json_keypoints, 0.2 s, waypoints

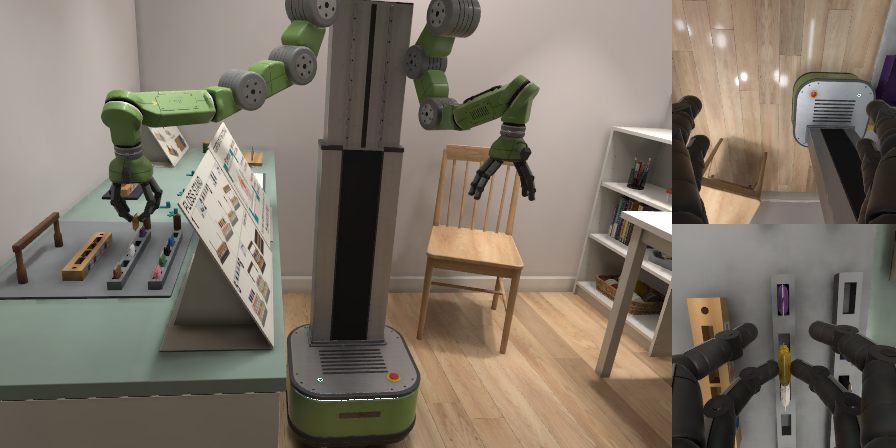R 342 -626 100, -20 0 -98, -1 100 0, 40, tips 18 -28 146, 18 28 146, -18 12 148, -18 -12 148. L 352 293 172, 0 0 -100, 0 -100 0, 126, tips 18 74 147, 18 -74 147, -18 -74 147, -18 74 147. Base. Camera 1545 -321 502, -93 14 -33, 13 99 6
{"right": {"points": [366.7, -625.7, 217.8, 342.6, -656.1, 100.4, 341.9, -596.1, 100.3], "thumb": [18.4, -28.1, 146.3], "index": [18.4, 27.9, 146.5], "middle": [-18.4, 11.9, 147.7], "ring": [-18.4, -11.8, 147.5]}, "left": {"points": [352.4, 292.8, 292.2, 352.2, 220.1, 172.0, 352.3, 366.2, 172.4], "thumb": [18.4, 74.0, 146.6], "index": [18.4, -74.1, 146.5], "middle": [-18.4, -74.1, 146.5], "ring": [-18.4, 74.1, 146.5]}, "base": [0.0, 0.0, 0.000]}

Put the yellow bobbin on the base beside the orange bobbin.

{"right": {"points": [366.7, -625.8, 251.8, 342.6, -656.1, 134.3, 341.9, -596.1, 134.3], "thumb": [18.4, -28.7, 146.3], "index": [18.4, 29.4, 146.5], "middle": [-18.4, -0.7, 142.9], "ring": [-18.4, 1.1, 142.3]}, "left": {"points": [352.3, 293.4, 292.0, 352.3, 220.5, 171.9, 352.4, 366.6, 172.1]}}
